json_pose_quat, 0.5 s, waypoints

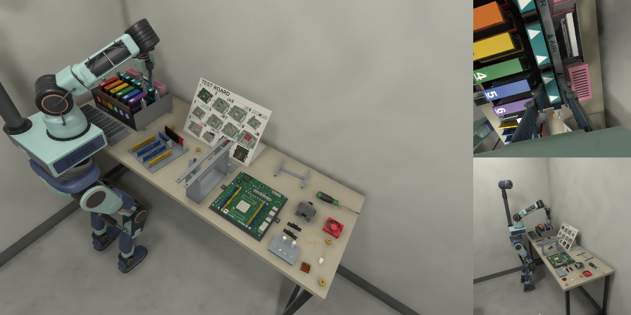R 527 124 154, 1 0 -100, 100 0 1, 33. Base. Camera -302 -895 1009, 61 31 -73, 55 -83 11
{"arm": {"position": [0.527, 0.124, 0.154], "rotation": [0.007, 0.708, 0.706, 0.003], "gripper": 0.033}, "base": [0.000, 0.000, 0.000]}

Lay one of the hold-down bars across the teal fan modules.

{"arm": {"position": [0.520, 0.112, 0.230], "rotation": [0.007, 0.734, 0.680, 0.004], "gripper": 0.027}}
